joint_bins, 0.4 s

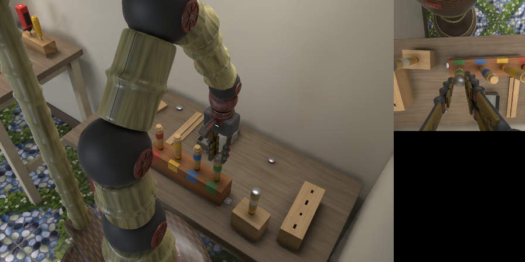R joints -21 -2 32 117 0 33 6, 408 142 1011, 0 0 -100, -25 97 0, 25. Torso joints 284. Camera -124 -368 1871, 46 53 -72, 76 -65 1

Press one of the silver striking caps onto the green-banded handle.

128 127 128 129 128 128 128 73 128
